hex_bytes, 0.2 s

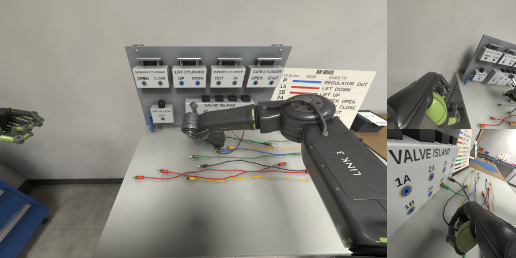R 90 460 447, -3 94 33, 99 0 11, 0, tips 17 39 107, 19 51 108, 6 44 72, -10 40 64, -21 39 58. L -436 255 292, 77 62 15, 19 1 -98, 15, tips 17 -25 107, 17 -68 108, 6 -44 74, -10 -40 66, -21 -39 60. Base. Camera 1343, 0 65 76, 100 0 0

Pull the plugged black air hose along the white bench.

7C878B680800800800FFF80381D7E08027E47E38018027E48018007E38028007EE800800800800800800D66800800800800800800800800800800800800800800800800800800
